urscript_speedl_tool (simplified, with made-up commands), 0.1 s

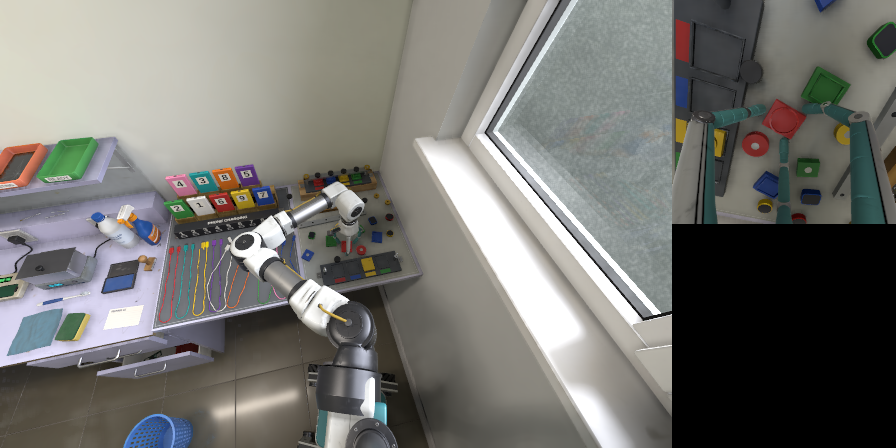R 50 984 540, 0 100 1, 0 -1 100, 63, tips 0 -38 199, 33 19 199, -33 19 200. Base. Head -84 56. Camera 996, 0 83 55, 100 0 0

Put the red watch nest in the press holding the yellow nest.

speedl(in_tool([0.000, 0.000, 0.000, 0.00, 0.00, 0.00]), a=5)
rq_move(175)
set_thumb([0.000, 0.020, 0.000])
set_index([-0.020, -0.010, 0.000])
set_middle([0.020, -0.010, 0.000])
set_base([0.000, 0.000, 0.00])
set_head([0.00, 0.00])
